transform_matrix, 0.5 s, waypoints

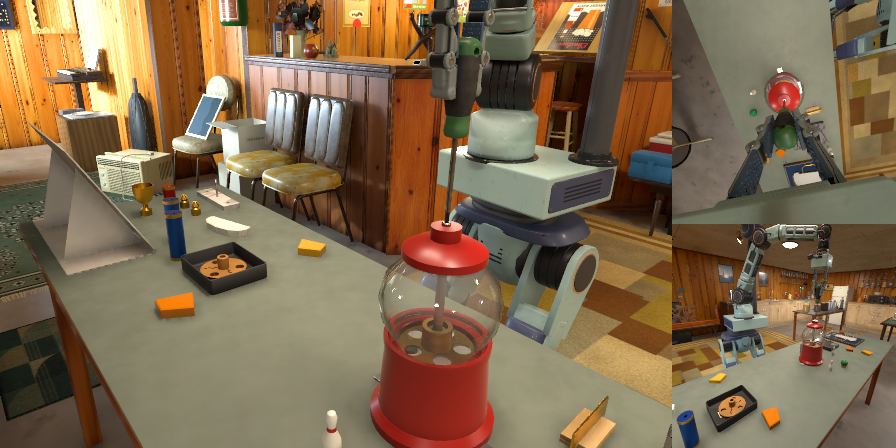R 459 276 442, 0 0 -100, -99 -12 0, 30. Base. Camera 864 665 486, -51 -78 -36, -84 55 0
matrix: 0.124 -0.992 -0.002 0.459 -0.992 -0.124 -0.004 0.276 0.004 0.003 -1.000 0.442; gripper: 0.030
base: 0.000 0.000 0.000

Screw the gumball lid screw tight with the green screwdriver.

matrix: -0.208 -0.978 0.006 0.459 -0.978 0.208 0.002 0.277 -0.003 -0.005 -1.000 0.438; gripper: 0.000
